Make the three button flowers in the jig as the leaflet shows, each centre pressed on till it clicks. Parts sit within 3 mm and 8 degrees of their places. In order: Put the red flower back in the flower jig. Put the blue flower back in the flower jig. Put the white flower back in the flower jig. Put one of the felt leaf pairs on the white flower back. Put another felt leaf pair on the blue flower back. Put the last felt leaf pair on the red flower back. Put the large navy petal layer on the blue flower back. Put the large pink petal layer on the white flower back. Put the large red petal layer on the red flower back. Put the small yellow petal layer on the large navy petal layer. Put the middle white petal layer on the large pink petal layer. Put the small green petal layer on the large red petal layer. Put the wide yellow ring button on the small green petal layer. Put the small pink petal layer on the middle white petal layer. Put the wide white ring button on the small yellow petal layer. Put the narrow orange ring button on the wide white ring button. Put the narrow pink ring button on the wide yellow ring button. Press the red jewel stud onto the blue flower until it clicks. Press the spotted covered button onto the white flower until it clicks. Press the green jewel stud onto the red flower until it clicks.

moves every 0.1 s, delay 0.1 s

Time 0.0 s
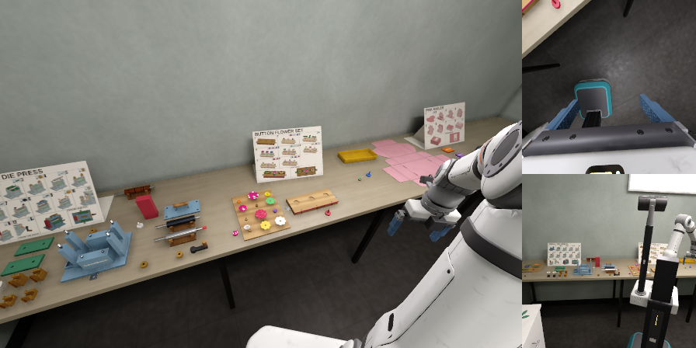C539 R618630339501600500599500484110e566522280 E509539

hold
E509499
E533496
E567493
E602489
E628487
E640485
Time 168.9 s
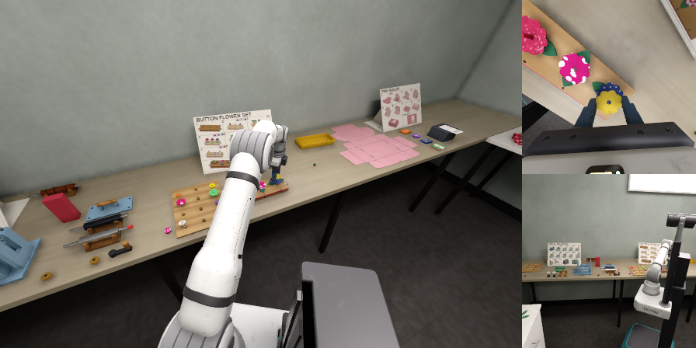C539 R521655436500600500537500593045e497565352 E418539

R500505501
R499505500
R499505500
R500506500
R500507500
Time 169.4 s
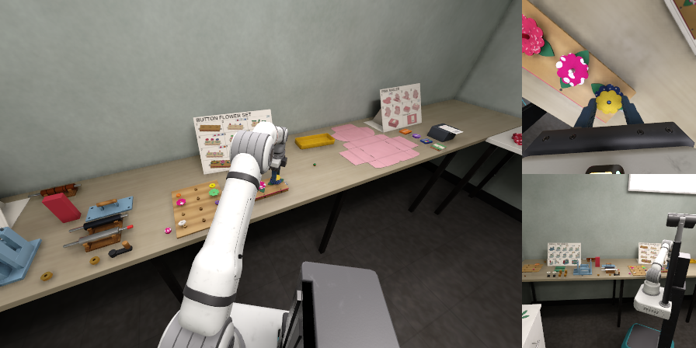C539 R521657437500600500537500593045e497566353 E418539

R500509500
R500506500
R500505499
R500504500
R500502500500500500511
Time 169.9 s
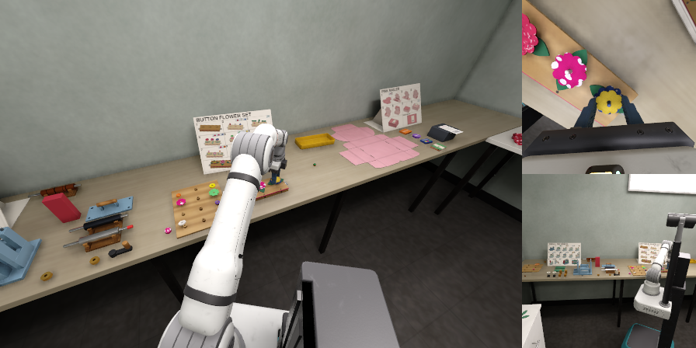C539 R521661437500600500537500593045e497567353 E418539

hold
hold
hold
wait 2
R500487500
R497476498500500500504
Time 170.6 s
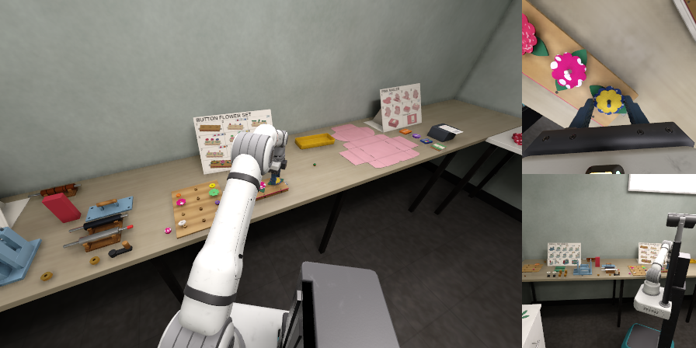C539 R521661437500600500537500593056e497567353 E418539

R485472488
R470479476
R457487466
R451494461
R449499459
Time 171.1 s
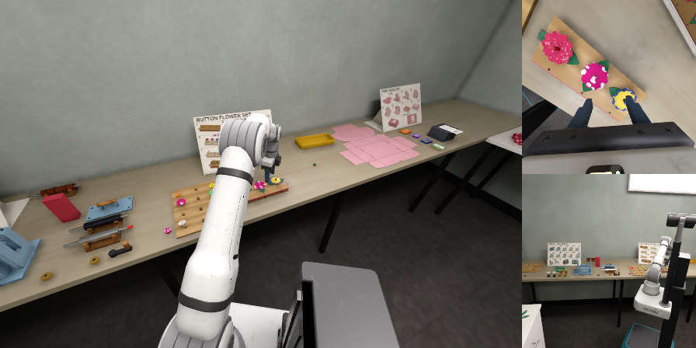C539 R508650426500600501537499593060e489550343 E418539

R450500458
R450500458
R450499459
R449499459
R449500459
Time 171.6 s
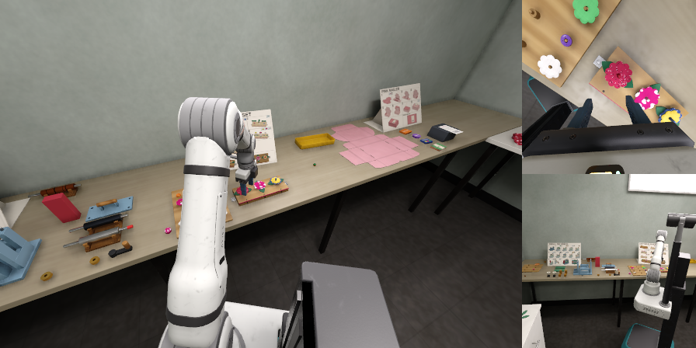C539 R482650405500600501537499593060e476536329 E418539

R451502460
R455506463
R467512473
R480516484
R492512494
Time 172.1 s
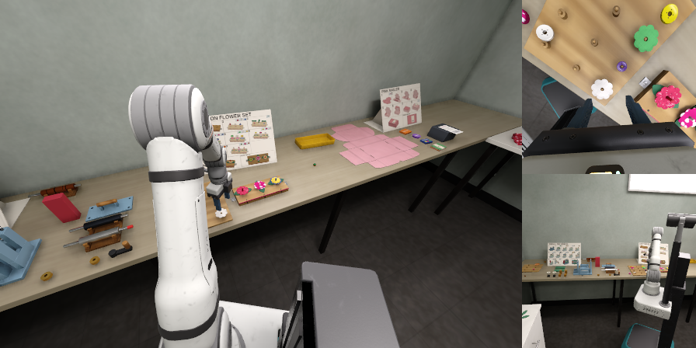C539 R461654388500600501537499593060e468531321 E418539

hold
hold
R500500500
hold
R500504500
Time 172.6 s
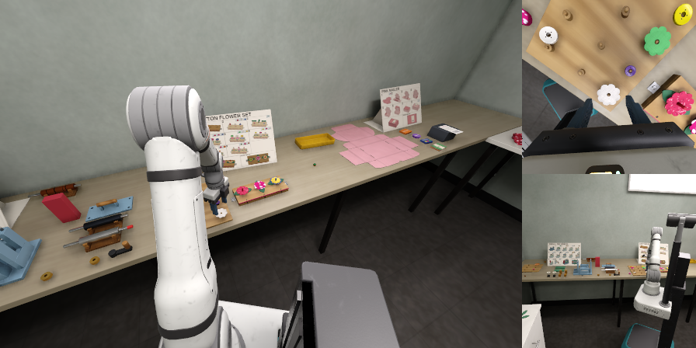C539 R460656387500600500537500593060e468531322 E418539

R500512500
R500518500
R500518500
R500514499
R500509499
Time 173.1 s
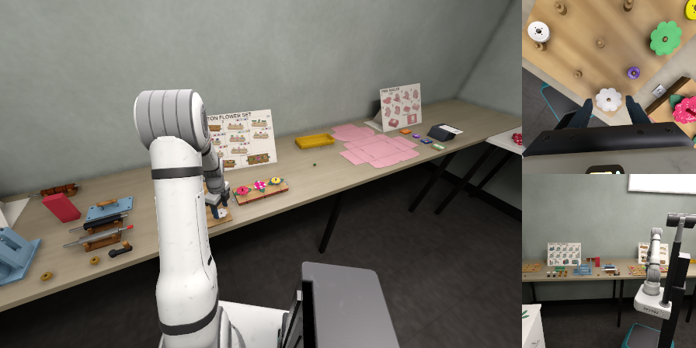C539 R460663387500600500537500593060e467534326 E418539

R500504500
hold
hold
R500500500500500500483
hold
hold
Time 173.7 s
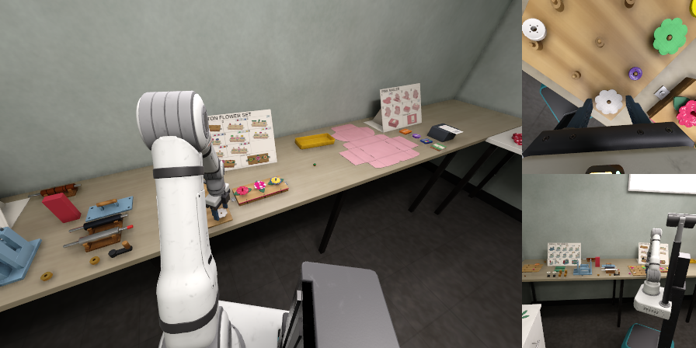C539 R460664387500600500537500593059e467535327 E418539

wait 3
R500500500500500500495
hold
hold
R501485500
R504471503
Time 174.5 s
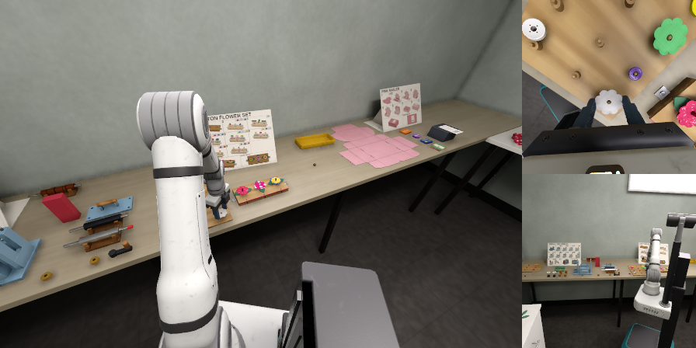C539 R460663387500600500537500593048e467534326 E418539

R516463516
R530469531
R542481543
R547493548
R549500550
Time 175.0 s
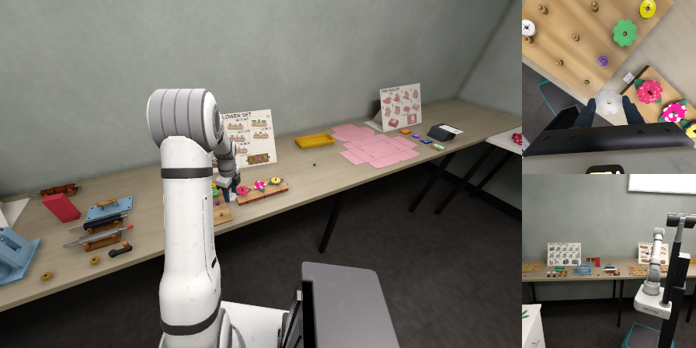C539 R475650402499600500537500593048e475536328 E418539

R550502551
R550503549
R546506546
R534513535
R521518521
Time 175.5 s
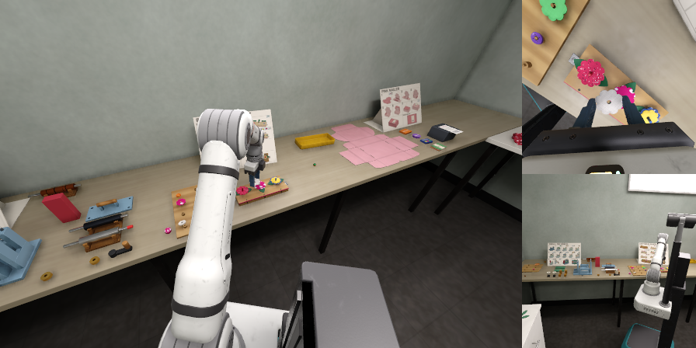C539 R498653425499600500537501593048e485551344 E418539

R509514509
R502506503
hold
hold
hold
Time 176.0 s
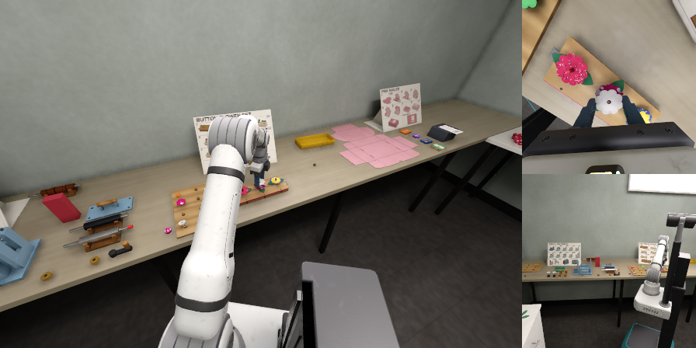C539 R501656428500600500537500593048e487554347 E418539

hold
R500502500
R500504500
R500506500
R500506500
R500506500
R500506500
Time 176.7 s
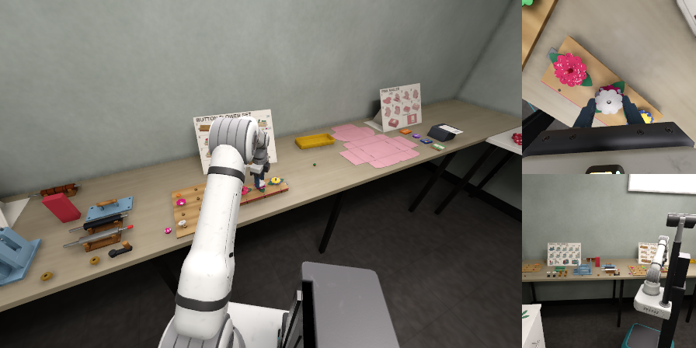C539 R501659428500600500537500593048e487555348 E418539

R500506500
hold
R500501500500500500510
hold
hold
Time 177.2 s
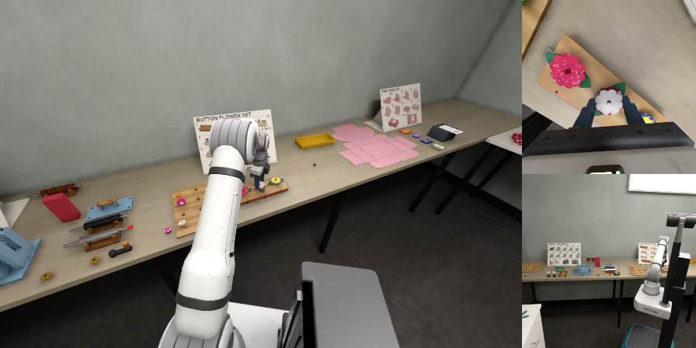C539 R501661428500600500537500593054e487556348 E418539

hold
hold
hold
R499487500
R496475500
R479472497
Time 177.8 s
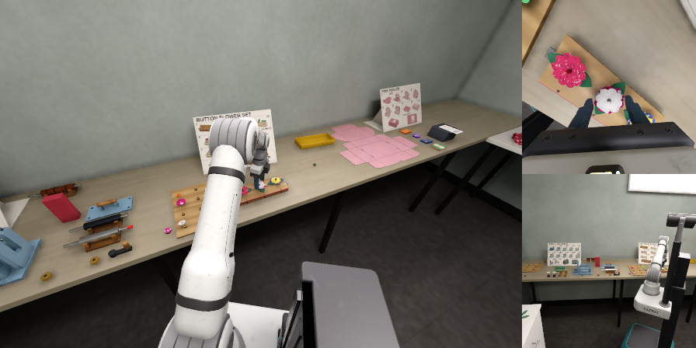C539 R500656428500600500537500593058e487554347 E418539

R458480493
R442490490
R436496488
R434500488
R433500489
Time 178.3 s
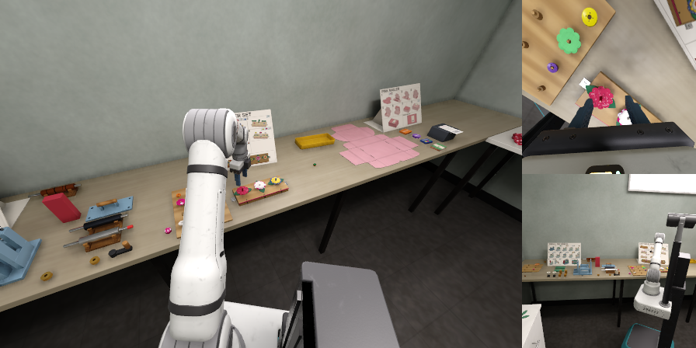C539 R473650423500600500537500593058e473547341 E418539

R435502489
R440506490
R455512492
R472516495
R489512498
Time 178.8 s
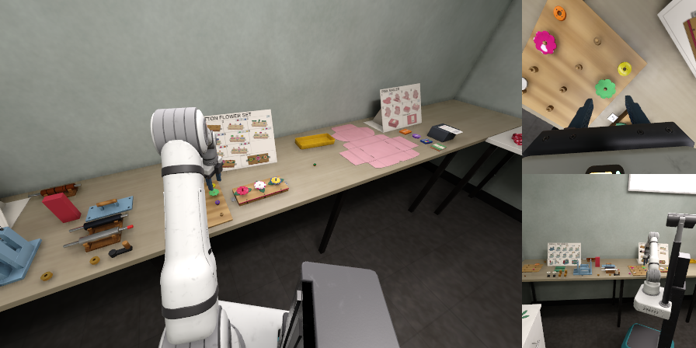C539 R447655419500600500537500593058e461547341 E418539

R497505499
hold
R500500500
hold
hold
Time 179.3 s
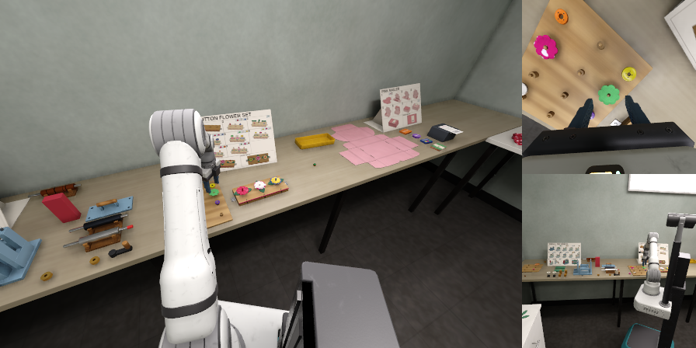C539 R446656418500600500537500593058e461548341 E418539

R500508500
R500516500
R500520500
R500516500
R500511499
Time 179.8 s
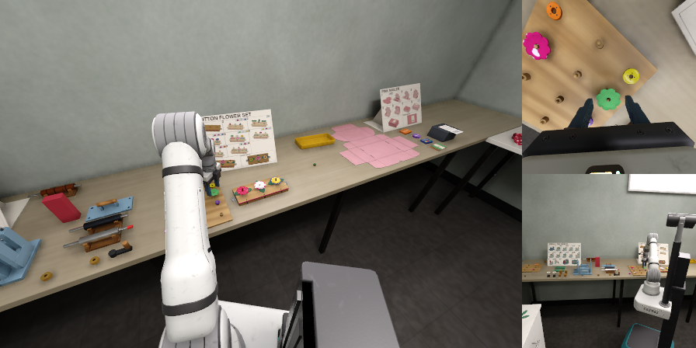C539 R446663418500600500537500593058e460551344 E418539

R500506500
R500503499
hold
R500500500
R500499500500500500483
R500500500
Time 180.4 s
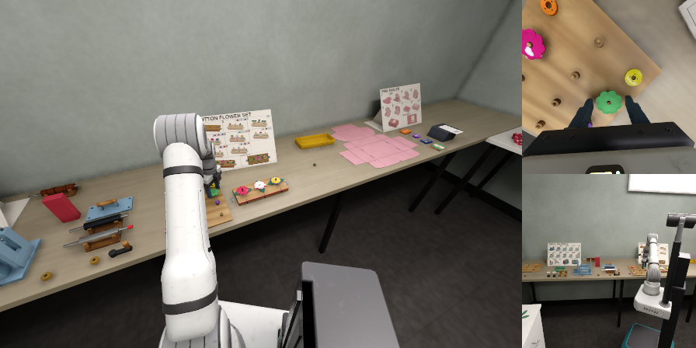C539 R446665418500600500537500593058e460551344 E418539

hold
hold
hold
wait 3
R500488500
R503475500
